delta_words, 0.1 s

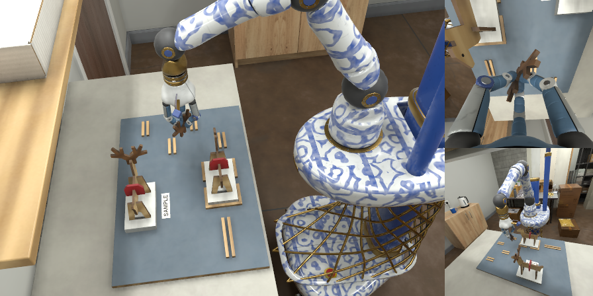R -155 861 832, 0 100 -2, -89 1 46, 2, tips 0 -12 146, 6 5 146, -6 5 146. Base. Camera 1858, -4 76 65, 100 6 0

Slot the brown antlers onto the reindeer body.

R right 36 up 34 near 20 tipnear 1 cw 20 tipright 1 close 2t500513493i486490490m513491491 B500500500
